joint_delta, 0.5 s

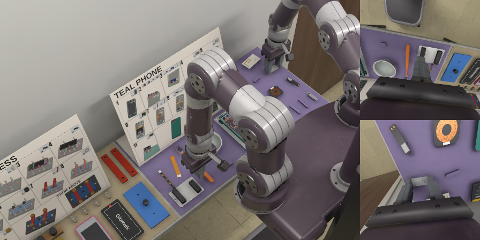R joints 18 74 -11 95 1 22 -13, 481 -327 16, -1 1 -100, 10 99 1, 39. L joints 2 6 61 111 -6 2 4, 284 199 92, 0 1 -100, 1 100 1, 0. Torso joints 793. Base. Camera -296 679 1401, 48 -35 -81, -63 -77 -4

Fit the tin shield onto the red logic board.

R499480501516493499507496 L500500501500500500500501 B500500500
